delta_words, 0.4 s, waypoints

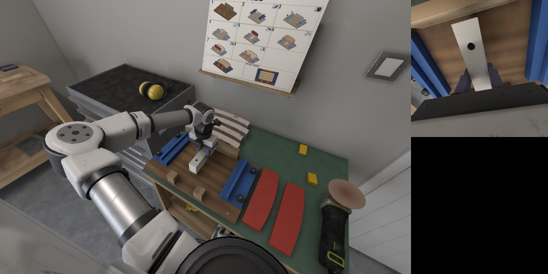R -8 564 458, 0 100 0, 85 0 -53, 36. Base. Head 22 45. Camera 663, 0 71 71, 100 0 0

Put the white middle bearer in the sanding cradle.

R down 2 close 35 B500500500 E500500
